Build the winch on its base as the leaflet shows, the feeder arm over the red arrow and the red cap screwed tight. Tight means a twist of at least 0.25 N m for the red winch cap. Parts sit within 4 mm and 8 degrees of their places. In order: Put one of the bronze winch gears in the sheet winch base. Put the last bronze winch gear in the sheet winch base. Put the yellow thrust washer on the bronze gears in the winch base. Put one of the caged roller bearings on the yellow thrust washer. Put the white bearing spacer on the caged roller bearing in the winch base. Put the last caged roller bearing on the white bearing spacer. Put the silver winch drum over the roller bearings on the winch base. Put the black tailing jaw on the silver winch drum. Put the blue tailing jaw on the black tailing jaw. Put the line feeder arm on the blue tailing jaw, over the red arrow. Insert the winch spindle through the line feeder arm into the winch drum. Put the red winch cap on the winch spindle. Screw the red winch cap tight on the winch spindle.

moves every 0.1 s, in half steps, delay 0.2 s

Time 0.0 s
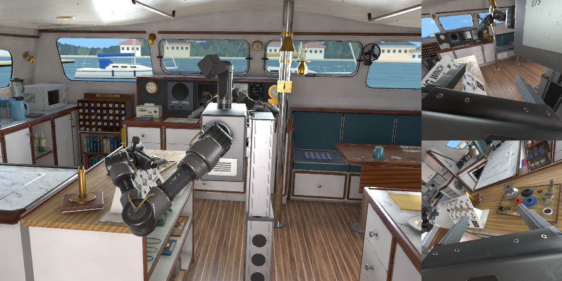C513 R472588798415539464477533591110e583582786 L440606648542508590584535458110e444629539

hold
R500496500 L500496500
R500486500e500486500 L500486500e500486500
R500472500e500472500 L500472500e500472500
R500460500e500460500 L500460500e500460500
R501450498e500456500 L501452498e497456501
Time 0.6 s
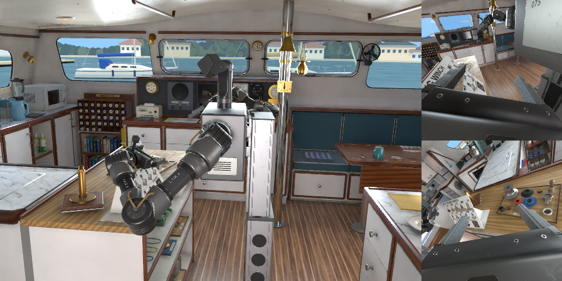C513 R472586798415539464477533591110e583581786 L439604648542508590584535458110e444628539

R501446498e499452502 L501446498e497454501
R500452500e500454500 L500452500e498454499
R500456500e500456500 L500456500e500456500
R500458500e500458500 L500458500e500458500
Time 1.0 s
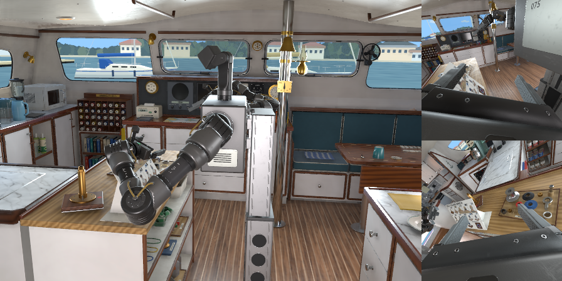C513 R472576798415539464477533591110e583572787 L440594648542508590584535458110e443619539

R500456500e500458500 L500456500e500458500
R500460500e500460500 L500460500e500458500
R500460500e500460500 L500460500e502458501
R500458500e500456500 L500458500e502456501
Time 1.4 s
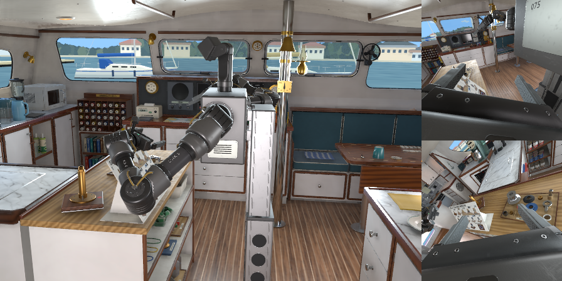C513 R472567798415539464477533591110e583563787 L440585648542508590584535458110e443610539

R500452500e500452500 L500452500e500454500
R500454500e500454500 L501454498e501454498
R501454498e500456500 L501454498e501454498
R501460498e501456498 L500460500e503456499
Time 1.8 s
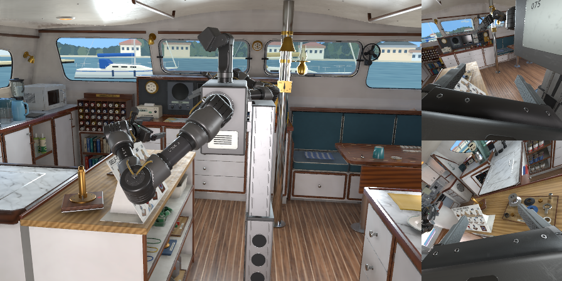C513 R472558798415539464477533591110e583554787 L440576649542508590584535458110e443601539

R500468500e501460498 L500468500e504460500
R500482500e501476498 L500482500e503476499
L500494500
hold
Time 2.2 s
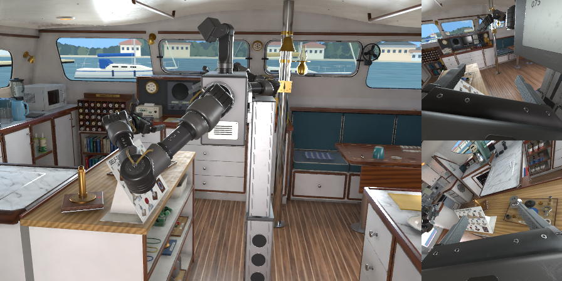C513 R472550798415539464477533591110e583545786 L440568648542508590584535458110e444592539

hold
hold
hold
R500500500 L489506482495492497500
L476514463490482494500
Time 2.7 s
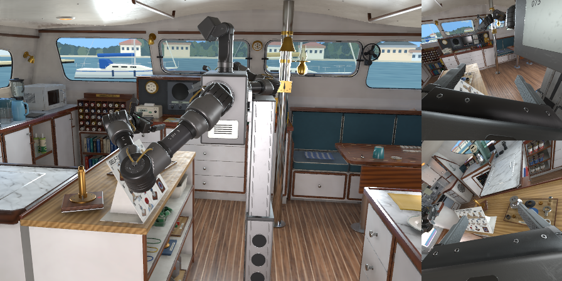C513 R472550798415539464477533591110e583544786 L439568648542508590584535458110e444591538

L467518446487476490500
L464520439485474489500
L458524434483472490500
L454526432481470489500
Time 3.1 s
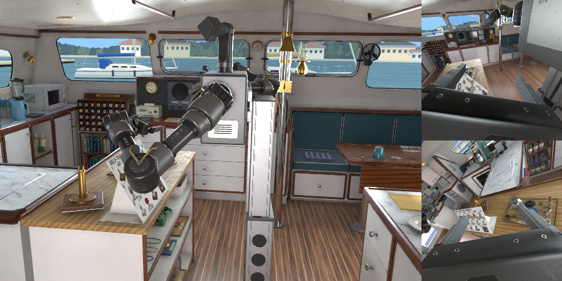C513 R472550798415539464477533591110e583544786 L435570642533512594589529465110e449589531

L453526429482468487500
L452528428480466486460
L451528425479466488460
L454528424479468488460
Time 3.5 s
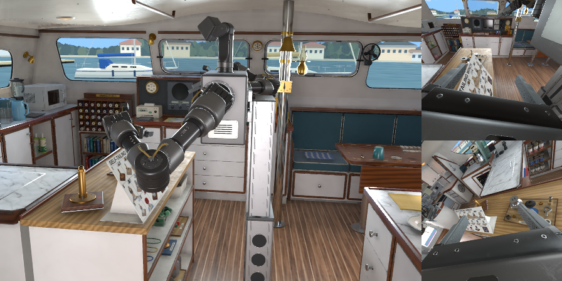C513 R472550798415539464477533591110e583544786 L426576628514522597597518482110e459582519

L454528424481468489460
L454528424481468489460
L454528424480466486465
L454528424480466486500
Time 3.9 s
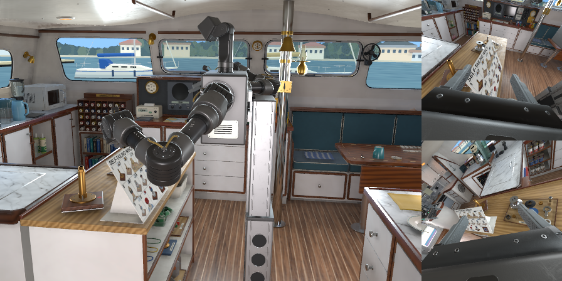C513 R472550798415539464477533591110e583544786 L417581612494535594600508503080e469573509

L455528423479468488500
L456528421479468488500
L456528421479468488500
L456528421479466488500
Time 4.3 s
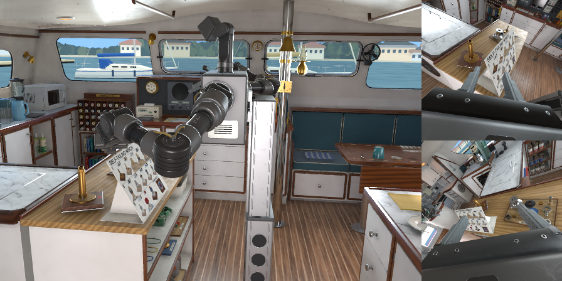C513 R472550798415539464477533591110e583544786 L407587597477549584597501526045e474565504

L456528421481466489500
L456528421481466489500
L457528419480468486500
L457528419480468486500
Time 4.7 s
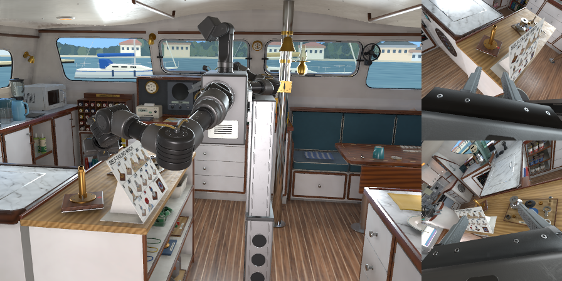C513 R472550798415539464477533591110e583544786 L398593580464562570588498548045e476560502

L459526423481468489500
L465524433483472490500
L474514453486480492500
L485508470491488495500
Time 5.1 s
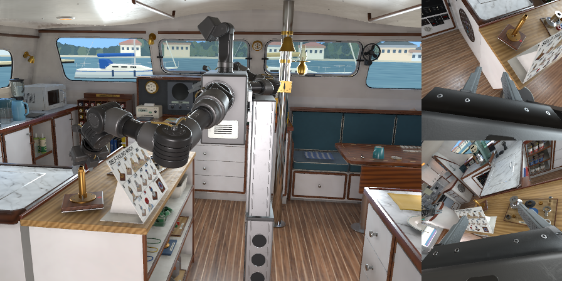C513 R472550798415539464477533591110e583544786 L389599564456574551574498567045e474559502

L494504487
L499502497498498499500
hold
L500500500
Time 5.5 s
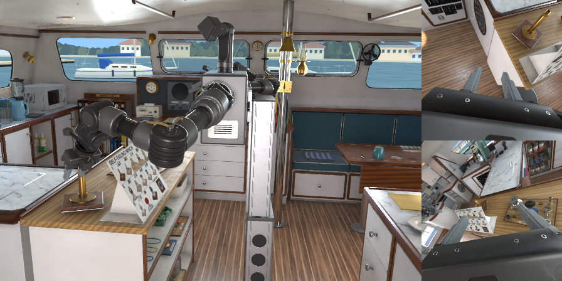C513 R472550798415539464477533591110e583544786 L385601556454579542567500574045e471559504

hold
B500500496
B500500490
B500500482
B500500474
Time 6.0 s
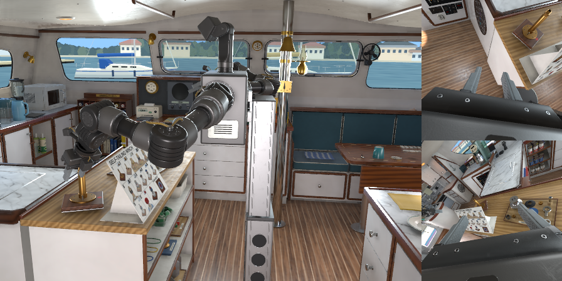C513 R473550798415539464477533591110e584544786 L385601557454579542567500574045e471559504

R502500501 B500500466
L498500503 B500500459
R502500501 B500500452
R502500501 B500500447
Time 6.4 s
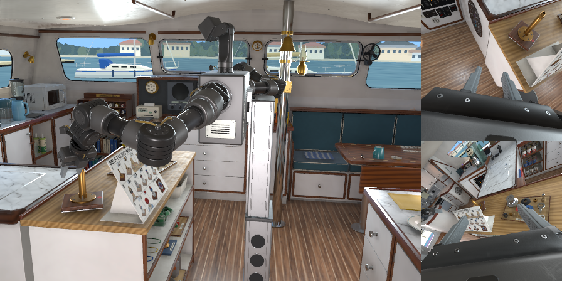C513 R483550801413539470483533593110e593544782 L379601567457579545572500569045e461559508

B500500440
L502498501 B500500435
R502500501 L501498503 B500500430
B500500425
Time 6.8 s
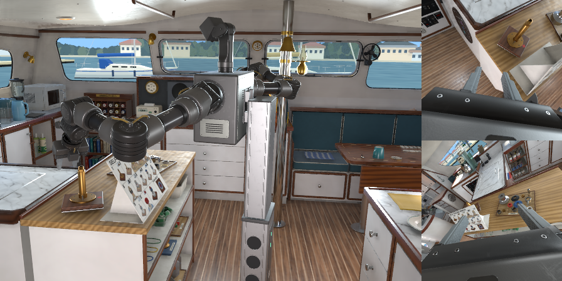C513 R506550806409539484497533594110e611544771 L367601590465579550582500558045e439559520

R502500501 B500500421
B500500417
B500500415
B500500414
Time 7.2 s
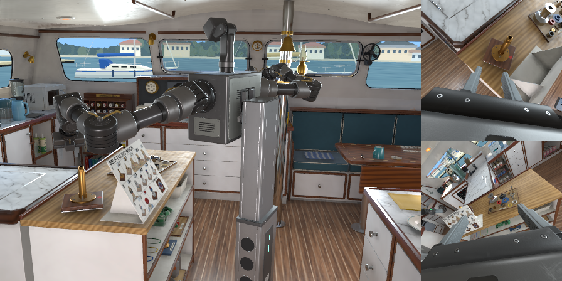C513 R538550808408539503517533593110e634544751 L358601626476579557592500539045e413560542

R501500498 B500500412
B500500411
B500500410
B500500411
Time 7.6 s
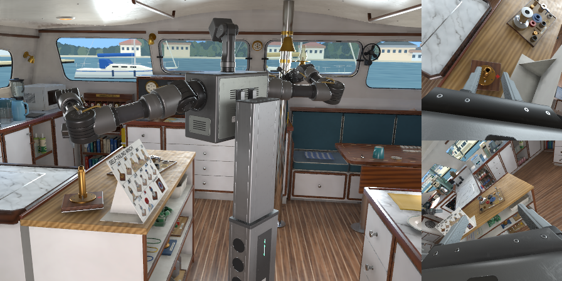C513 R576550801411539525539533586110e655544722 L356601668491579561599500516045e389560573

B500500413
B500500415
B500500419
B500500421
